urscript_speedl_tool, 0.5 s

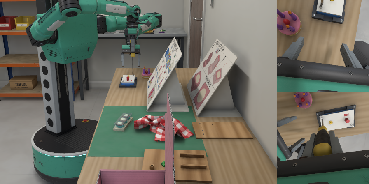R -35 393 1844, 0 100 -1, -4 -1 -100, 29. L -51 514 1947, -2 87 -50, -100 0 3, 85. Base. Camera 582, 0 34 94, 100 1 0

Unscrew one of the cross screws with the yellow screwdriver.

speedl(in_tool([-0.004, 0.001, 0.001, 0.00, 0.00, 1.95]), a=5) # right
rq_move(253) # right
speedl(in_tool([0.000, 0.000, 0.000, 0.00, 0.00, 0.00]), a=5) # left
rq_move(59) # left
set_base([0.000, 0.000, 0.000])
